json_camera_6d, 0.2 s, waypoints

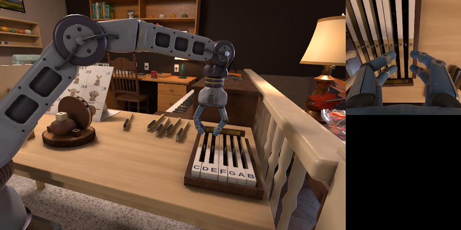R 126 50 655, -5 96 29, -97 -12 23, 29, tips 18 -23 147, 18 23 147, -18 23 146, -18 -23 147. Camera 344, 3 -95 -31
{"arm": {"position": [0.126, 0.050, 0.655], "rotation": [-0.253, 0.270, -0.929, -0.966, -0.118, 0.229], "gripper": 0.029, "thumb": [0.018, -0.023, 0.147], "index": [0.018, 0.023, 0.147], "middle": [-0.018, 0.023, 0.146], "ring": [-0.018, -0.023, 0.147]}}

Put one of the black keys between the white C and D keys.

{"arm": {"position": [0.094, 0.034, 0.701], "rotation": [-0.262, 0.277, -0.924, -0.964, -0.119, 0.238], "gripper": 0.030, "thumb": [0.018, -0.023, 0.147], "index": [0.018, 0.023, 0.147], "middle": [-0.018, 0.023, 0.146], "ring": [-0.018, -0.023, 0.146]}}
